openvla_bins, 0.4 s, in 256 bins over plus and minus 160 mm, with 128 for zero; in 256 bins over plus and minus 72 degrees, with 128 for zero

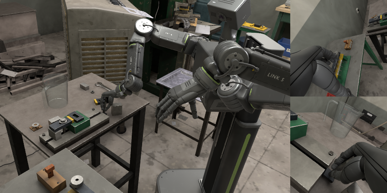R -199 58 1264, -32 89 32, -84 -43 34, 3, tips 13 31 104, 20 44 105, 5 49 105, -9 36 48, -19 35 43. L 85 50 688, -8 85 52, 99 2 12, 81, tips 13 10 103, 18 -89 104, 3 -90 105, -11 -90 102, -24 -88 86. Base. Camera 1548, 8 -85 -52

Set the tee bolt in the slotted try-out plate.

123 130 121 137 139 124 0 128 128 128 128 128 128 128 128 128 128 128 128 128 128 128 128 128 128 128 128 128 255 128 128 128 128 128 128 128 128 128 128 128 128 128 128 128 128 128 128
